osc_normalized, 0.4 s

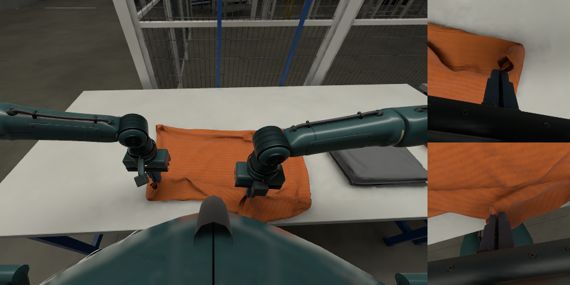R 319 -108 890, 1 1 -100, -6 -100 -1, 2. L 377 182 872, -1 1 -100, 1 100 1, 3. Base. Head 0 48. Camera 108 0 1341, 67 0 -74, 0 -100 0

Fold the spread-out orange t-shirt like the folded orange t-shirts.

[-0.001, -0.031, 0.045, 0.001, -0.001, -0.021, 1.00, 0.000, 0.034, 0.026, 0.000, 0.000, 0.000, 1.00, 0.000, 0.000, 0.000, 0.000, 0.000]
